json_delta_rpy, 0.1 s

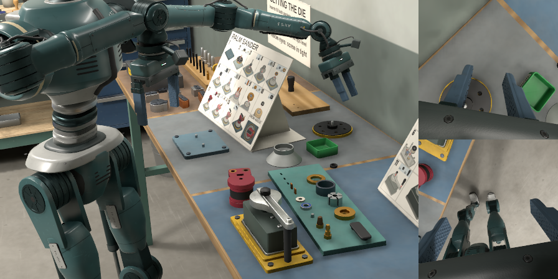R 393 -140 328, 0 0 -100, 0 -100 0, 110. L 556 594 143, 46 -7 -88, -16 -99 -1, 42. Base. Camera 1224 -1243 832, -50 78 -39, 85 52 -6

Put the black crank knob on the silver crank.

{"base": {"forward": -12.7, "left": 13.2, "turn_left": 0.5}}
